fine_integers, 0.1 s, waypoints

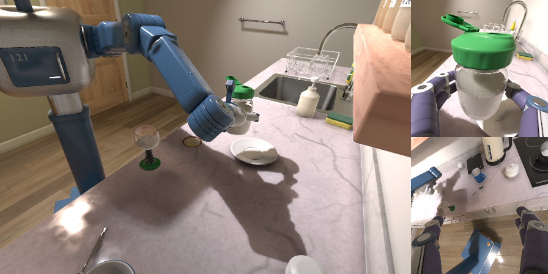R 576 -194 390, 36 56 -75, 51 -79 -34, 126, tips 0 -75 146, 12 74 147, -12 74 147. L 543 532 152, -64 69 -34, 73 68 2, 73, tips 0 47 145, 12 -43 147, -12 -42 147. Camera 1032 200 425, -77 36 -53, 40 91 4
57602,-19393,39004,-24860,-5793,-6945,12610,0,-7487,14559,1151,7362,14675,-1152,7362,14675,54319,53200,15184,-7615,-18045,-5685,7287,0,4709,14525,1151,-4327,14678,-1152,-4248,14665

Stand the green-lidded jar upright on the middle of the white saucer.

57593,-19437,39032,-24858,-5773,-6969,12610,0,-7487,14560,1151,7360,14675,-1152,7360,14675,55806,54919,14224,-8884,-16655,-6996,5912,0,1536,13967,1151,-1827,14178,-1151,-1741,14260
